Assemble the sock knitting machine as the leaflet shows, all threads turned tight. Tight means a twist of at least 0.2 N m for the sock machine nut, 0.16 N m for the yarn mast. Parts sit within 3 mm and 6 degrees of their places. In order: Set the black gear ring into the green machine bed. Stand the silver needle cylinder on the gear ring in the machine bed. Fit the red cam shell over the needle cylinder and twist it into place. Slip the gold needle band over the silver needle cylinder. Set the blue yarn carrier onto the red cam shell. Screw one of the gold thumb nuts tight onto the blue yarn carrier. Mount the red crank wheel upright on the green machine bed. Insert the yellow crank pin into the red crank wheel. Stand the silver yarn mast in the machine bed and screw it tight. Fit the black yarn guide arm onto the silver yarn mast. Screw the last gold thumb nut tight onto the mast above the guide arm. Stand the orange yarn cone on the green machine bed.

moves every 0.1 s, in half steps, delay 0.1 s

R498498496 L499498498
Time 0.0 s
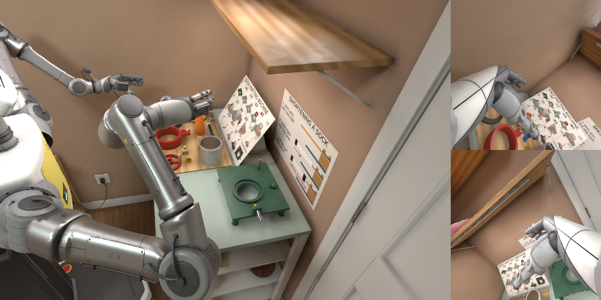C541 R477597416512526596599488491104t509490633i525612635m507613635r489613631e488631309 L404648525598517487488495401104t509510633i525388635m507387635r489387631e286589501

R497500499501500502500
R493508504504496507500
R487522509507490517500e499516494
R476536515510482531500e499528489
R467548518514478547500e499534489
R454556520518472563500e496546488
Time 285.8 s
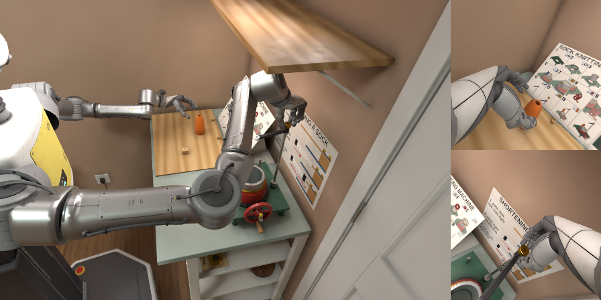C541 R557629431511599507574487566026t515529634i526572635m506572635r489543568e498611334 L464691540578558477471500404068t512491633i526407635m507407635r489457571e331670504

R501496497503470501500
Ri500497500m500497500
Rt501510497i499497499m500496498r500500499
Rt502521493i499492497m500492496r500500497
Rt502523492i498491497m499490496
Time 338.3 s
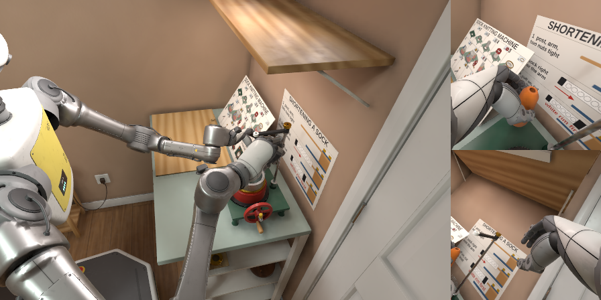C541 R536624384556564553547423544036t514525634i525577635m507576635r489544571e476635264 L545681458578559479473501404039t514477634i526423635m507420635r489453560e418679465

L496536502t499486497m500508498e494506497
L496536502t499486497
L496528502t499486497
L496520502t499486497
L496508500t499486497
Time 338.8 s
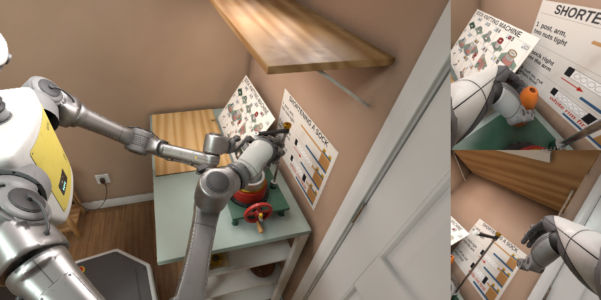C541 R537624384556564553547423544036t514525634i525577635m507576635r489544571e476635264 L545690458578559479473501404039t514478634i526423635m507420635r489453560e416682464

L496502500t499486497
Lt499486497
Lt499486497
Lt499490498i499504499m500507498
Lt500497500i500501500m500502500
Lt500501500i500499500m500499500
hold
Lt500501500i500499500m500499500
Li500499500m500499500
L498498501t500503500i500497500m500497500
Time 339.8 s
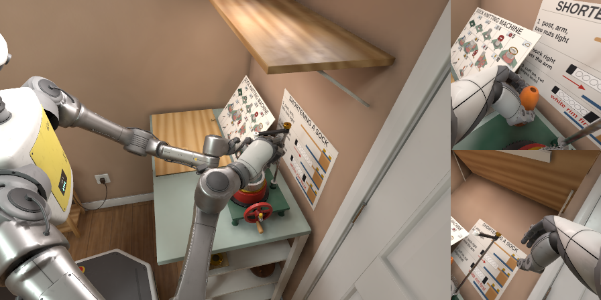C541 R536624384556564553547423544036t514525634i525577635m507576635r489544571e476635264 L545692458578559479473501404043t514479634i526421635m507418635r489453560e415682464

Lt499507500i500492500m500494500r500502503
L498496501502500499500r500503507
Lt499504500m499497500r500503507
Lt500501500m499500500r500501506
Lr500500505
L495496503r500500503
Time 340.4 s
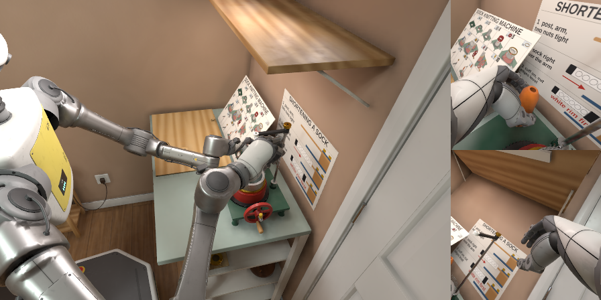C541 R536624384556564553547423544036t514525634i525577635m507576635r489544571e476635264 L545692458578559479473501404057t513486634i526413635m507412635r489456568e415682464

L484480504r500500502
L470460507
L457438512e486498528
L447428515e482496535
L437428518e476498536
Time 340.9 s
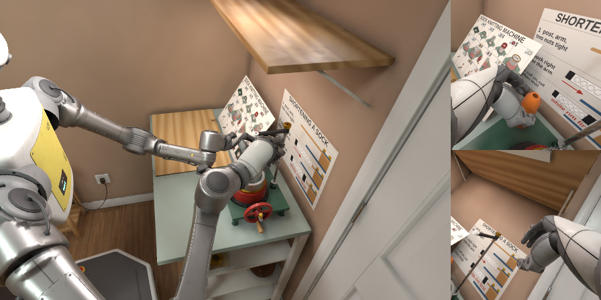C541 R537624384556564553547423544036t514525634i525577635m507576635r489544571e476635264 L540685459578559480474501404056t513486634i526413635m507413635r489456571e413683467

L430434522e472502536
L423442526e465504537
L420450529e460504535
L428458527e462502532
L441468521e470502525
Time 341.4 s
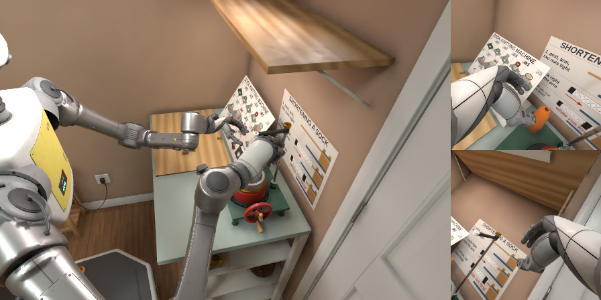C541 R537624384556564553547423544036t514525634i525577635m507576635r489544571e476635264 L522669465578559480474501404056t513486634i526413635m507413635r489456571e404684477

L465482512
L487494505
L498498501
hold
hold
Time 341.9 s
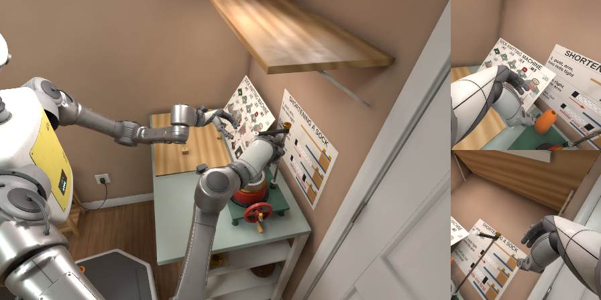C541 R536624384556564553547423544036t514525634i525577635m507576635r489544571e476635264 L515665468578559479473501404056t513486634i526413635m507413635r489456571e400684480

hold
hold
hold
hold
hold
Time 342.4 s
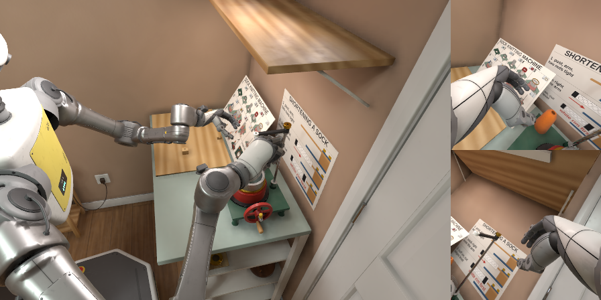C541 R536624384556564553547423544036t514525634i525577635m507576635r489544571e476635264 L515665468578559479473501404056t513486634i526413635m507413635r489456571e400684480

hold
hold
hold
hold
hold
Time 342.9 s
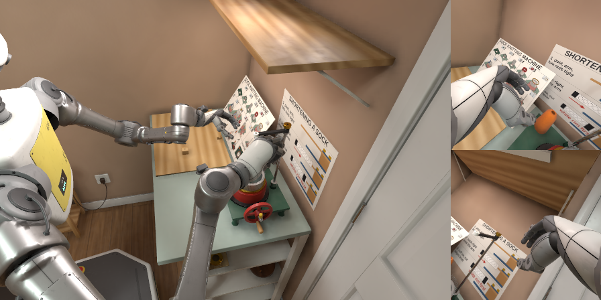C541 R536624384556564553547423544036t514525634i525577635m507576635r489544571e476635264 L515665468578559479473501404056t513486634i526413635m507413635r489456571e400684480

done
